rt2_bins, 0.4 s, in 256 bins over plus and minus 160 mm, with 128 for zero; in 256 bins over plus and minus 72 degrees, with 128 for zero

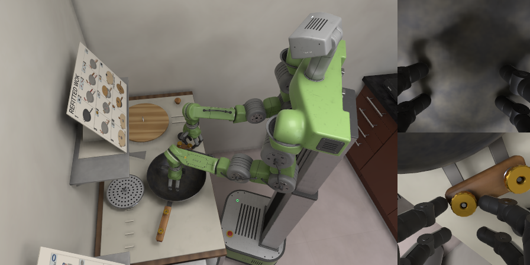R 473 -49 101, 0 0 -100, 94 -33 0, 30, tips 18 -23 146, 18 23 147, -18 21 146, -18 -22 146. L 489 166 31, 0 0 -100, 13 -99 0, 71, tips 18 43 147, 18 -43 147, -18 -43 147, -18 43 147. Base. Camera 200 825 1327, 16 -61 -78, -96 -29 2

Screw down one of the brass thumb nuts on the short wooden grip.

0 138 128 128 128 128 197 222 128 134 128 128 121 127 128 122 128 128 134 128 128 128 128 128 128 128 110 128 128 128 128 128 128 128 128 128 128 128 128 128 128 128
